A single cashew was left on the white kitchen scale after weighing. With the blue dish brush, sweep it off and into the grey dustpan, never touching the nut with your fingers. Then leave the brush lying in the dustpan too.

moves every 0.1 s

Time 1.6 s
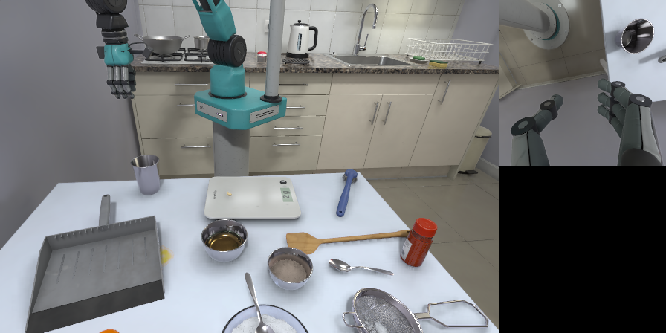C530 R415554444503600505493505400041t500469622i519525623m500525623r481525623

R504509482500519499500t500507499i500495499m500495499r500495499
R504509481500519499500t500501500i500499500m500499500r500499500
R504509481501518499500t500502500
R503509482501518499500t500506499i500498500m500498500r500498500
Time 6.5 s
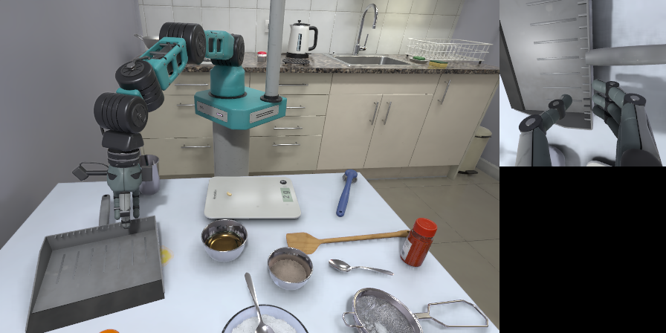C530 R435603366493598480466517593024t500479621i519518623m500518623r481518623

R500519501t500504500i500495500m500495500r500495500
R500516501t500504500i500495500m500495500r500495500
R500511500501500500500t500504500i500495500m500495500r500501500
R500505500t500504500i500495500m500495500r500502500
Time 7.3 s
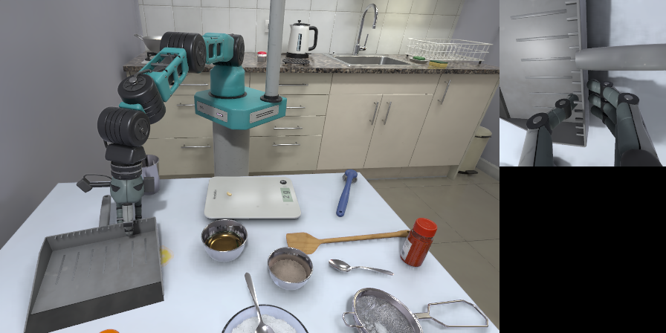C530 R435609366493598481466516593011t500488621i519513623m500513623r481516623

Rt500504500
Rt500504500
Rt500504500
Rt500504500
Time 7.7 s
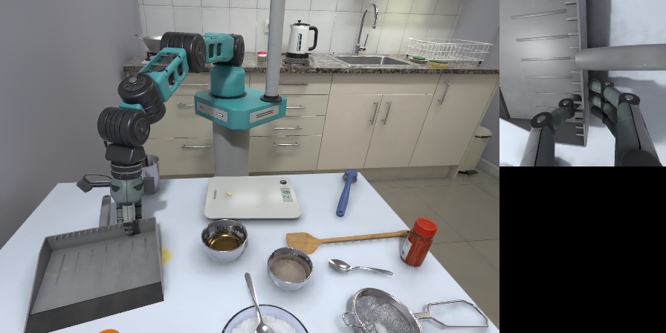C530 R435609366493598481466516593007t500492621i519513623m500513623r481516623

Rt500504500
Rt500502499i500497499m500498499r500498499
Rt500499500i500499500m500499500r500499500
Rt500502500i500496500m500496500r500497500
Ri500495500r500496500
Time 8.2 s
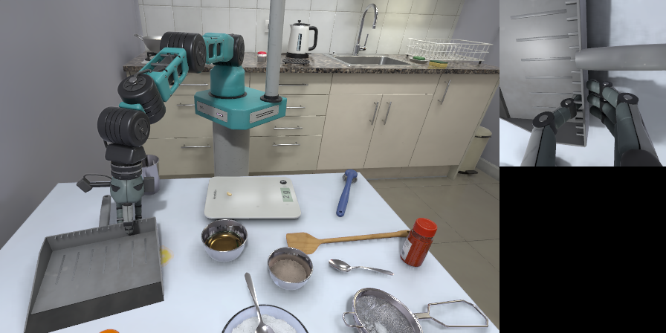C530 R435609366493598481466516593002t500494621i519511623m500511623r481514623

Ri500495500m500495500r500496500
Rt500499500i500500499m500501500r500496500
Ri500500499m500501500r500496500
Rr500496501
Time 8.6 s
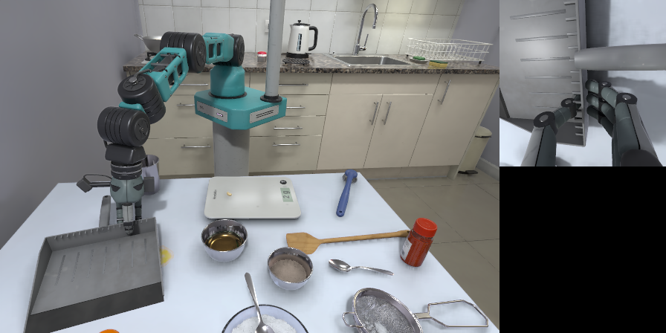C530 R435609366493598481466516593003t500494622i519510623m500511623r481510623

Rr500495500
R499500501500499500500t500508496i500496498m500495498r500497498
R497500503500497501500t500517491i500492497m500491496r500493496
R494501506501493501500t500523485i500488495m500487494r500490494
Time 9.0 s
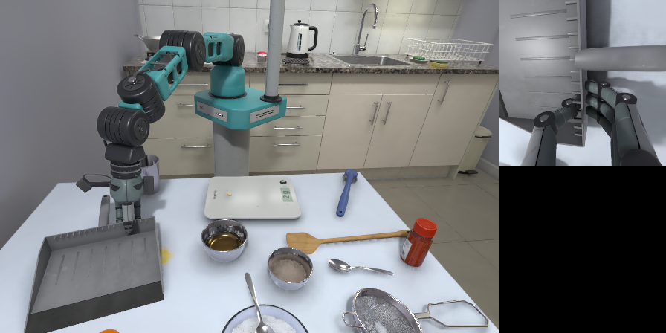C530 R434609367492598481463515591000t500495621i519509622m500509622r481508623

R492500509502488501500t500521487m500489496
R489500511503485501500
R488500511503483502500r500491496
R488500511503482502500i500488495
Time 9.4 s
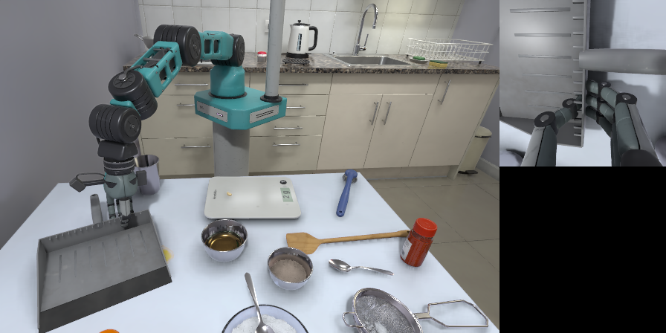C530 R429609371494598483442510581000t500496621i519509622m500508622r481507622

R487500511503482502500
R487500511503482501500
R488500509502482501500
R488500508501482502500
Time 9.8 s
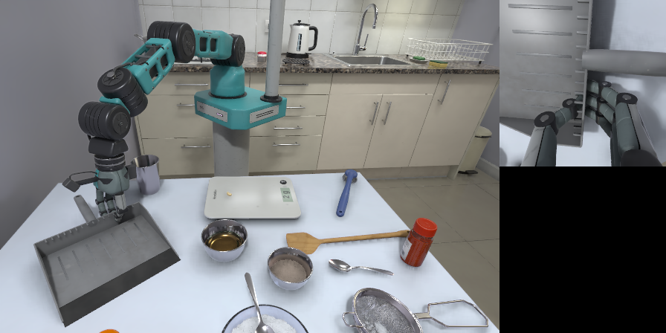C530 R424609376495599485422506563000t500496621i519510622m500508622r481506622

R489500507501481502500
R489500507501481501500i500486494r500493497
R489500506501482501500
R490500505501482501500
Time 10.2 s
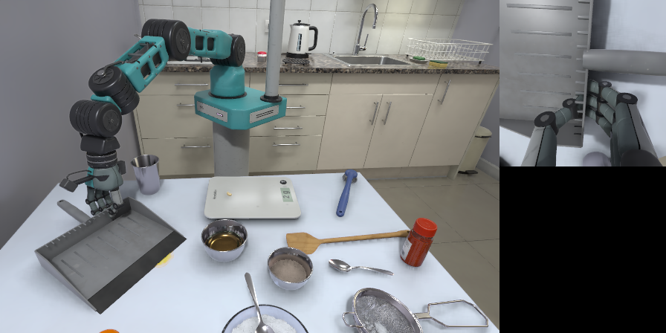C530 R419609378497599485408503539000t500496621i519510623m500508622r481506622

R490500504501481501500
R490500503501481500500
R491500502500482500500
R492500502500482501500
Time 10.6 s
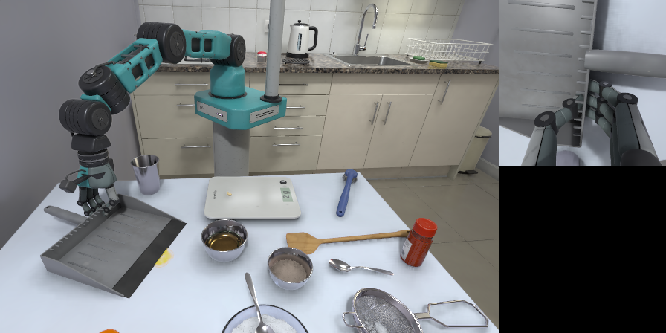C530 R415609379500599486401502513000t500496620i519511623m500508623r481506622

R492500502500481501500t500519488i500484493m500489495r500494497
R493500501500482500500
R494500500500484500500
R496500500500487500500
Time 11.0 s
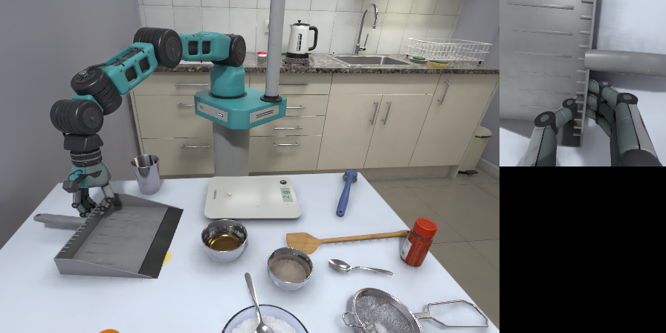C530 R412609379502599486401501487000t500496620i519510623m500508622r481506622

R497500500500491500500
R498500500500495500500
hold
hold
